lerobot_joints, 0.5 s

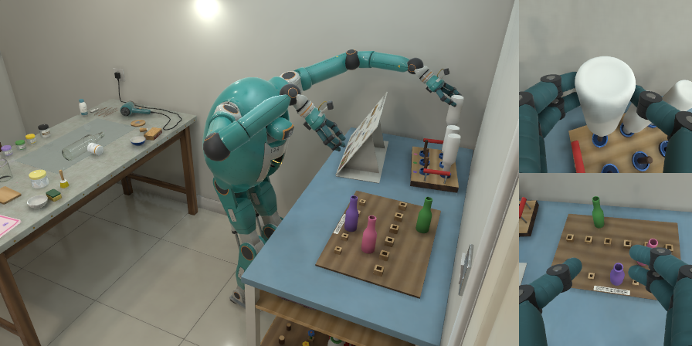R joints 84 79 -33 119 -102 78 -48, 528 -204 349, 72 27 -65, 34 -94 0, 47, tips 0 -33 145, 12 32 146, -12 31 147. L joints 105 82 -90 64 -75 33 -87, 724 496 306, 86 -3 -51, -3 -100 1, 44, tips 0 30 145, 12 -31 146, -12 -31 146. Torso joints 466. Base. Camera 1109 -1456 1037, -51 69 -51, 81 59 -1
{"right_j1.pos": 84.0, "right_j2.pos": 78.5, "right_j3.pos": -32.7, "right_j4.pos": 118.6, "right_j5.pos": -101.6, "right_j6.pos": 78.1, "right_j7.pos": -47.9, "right_grip.pos": 37, "right_thumb_x.pos": 0.0, "right_thumb_y.pos": -32.8, "right_thumb_z.pos": 145.2, "right_index_x.pos": 11.5, "right_index_y.pos": 31.6, "right_index_z.pos": 146.1, "right_middle_x.pos": -11.5, "right_middle_y.pos": 31.3, "right_middle_z.pos": 146.5, "left_j1.pos": 105.1, "left_j2.pos": 82.1, "left_j3.pos": -90.4, "left_j4.pos": 63.5, "left_j5.pos": -74.7, "left_j6.pos": 32.8, "left_j7.pos": -87.4, "left_grip.pos": 35, "left_thumb_x.pos": 0.0, "left_thumb_y.pos": 30.1, "left_thumb_z.pos": 144.8, "left_index_x.pos": 11.5, "left_index_y.pos": -31.0, "left_index_z.pos": 146.2, "left_middle_x.pos": -11.5, "left_middle_y.pos": -30.9, "left_middle_z.pos": 146.2, "t1.pos": 466.1, "forward.pos": 0.0, "left.pos": 0.0, "turn_left.pos": 0.0}

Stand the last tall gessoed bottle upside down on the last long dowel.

{"right_j1.pos": 84.0, "right_j2.pos": 78.5, "right_j3.pos": -32.6, "right_j4.pos": 118.7, "right_j5.pos": -101.6, "right_j6.pos": 78.1, "right_j7.pos": -47.8, "right_grip.pos": 37, "right_thumb_x.pos": 0.0, "right_thumb_y.pos": -32.1, "right_thumb_z.pos": 145.2, "right_index_x.pos": 11.5, "right_index_y.pos": 31.5, "right_index_z.pos": 146.2, "right_middle_x.pos": -11.5, "right_middle_y.pos": 32.1, "right_middle_z.pos": 146.3, "left_j1.pos": 97.5, "left_j2.pos": 82.1, "left_j3.pos": -92.2, "left_j4.pos": 67.8, "left_j5.pos": -78.0, "left_j6.pos": 22.9, "left_j7.pos": -83.1, "left_grip.pos": 23, "left_thumb_x.pos": 0.0, "left_thumb_y.pos": 6.9, "left_thumb_z.pos": 137.1, "left_index_x.pos": 11.5, "left_index_y.pos": -12.1, "left_index_z.pos": 141.3, "left_middle_x.pos": -11.5, "left_middle_y.pos": -11.0, "left_middle_z.pos": 140.3, "t1.pos": 466.0, "forward.pos": 0.1, "left.pos": -0.1, "turn_left.pos": 0.0}
